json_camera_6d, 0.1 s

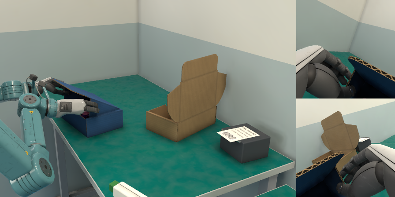R -206 34 1229, 47 13 87, 88 -2 -47, 9, tips 14 39 122, 21 63 126, 4 62 125. L -333 -30 1399, 89 33 32, 12 52 -85, 11, tips 14 -36 123, 21 -62 126, 5 -62 125. Base. Camera 1374, 0 -94 -35
{"right": {"position": [-0.206, 0.034, 1.229], "rotation": [0.042, -0.992, 0.120, 0.880, -0.020, -0.474], "gripper": 0.009, "thumb": [0.014, 0.039, 0.122], "index": [0.021, 0.063, 0.126], "middle": [0.004, 0.062, 0.125]}, "left": {"position": [-0.333, -0.030, 1.399], "rotation": [0.446, -0.790, -0.421, 0.115, 0.517, -0.848], "gripper": 0.011, "thumb": [0.014, -0.036, 0.123], "index": [0.021, -0.062, 0.126], "middle": [0.005, -0.062, 0.125]}, "base": [0.000, 0.000, 0.000]}

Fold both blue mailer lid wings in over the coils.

{"right": {"position": [-0.202, 0.036, 1.227], "rotation": [0.043, -0.991, 0.123, 0.876, -0.022, -0.481], "gripper": 0.000, "thumb": [0.013, 0.047, 0.119], "index": [0.021, 0.063, 0.125], "middle": [0.004, 0.064, 0.125]}, "left": {"position": [-0.334, -0.030, 1.404], "rotation": [0.451, -0.787, -0.421, 0.121, 0.521, -0.845], "gripper": 0.007, "thumb": [0.010, -0.040, 0.120], "index": [0.021, -0.065, 0.126], "middle": [0.005, -0.065, 0.125]}, "base": [0.000, 0.000, 0.000]}
